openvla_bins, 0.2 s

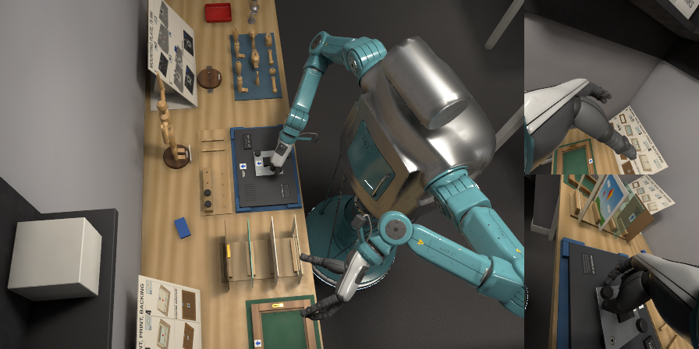R 65 -23 1728, -2 44 90, -60 72 -36, 15, tips 7 26 125, 24 67 125, 6 45 69. L 94 236 982, -88 17 44, -1 -94 34, 96, tips 15 12 123, 21 -106 124, 4 -106 125. Base. Camera 1591, 3 -44 -90

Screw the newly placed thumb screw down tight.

128 128 128 128 128 128 8 128 133 128 129 124 128 128 128 128 128 128 128 128 128 128 255 128 128 128 128 128 128 128 128 128 128 128 128
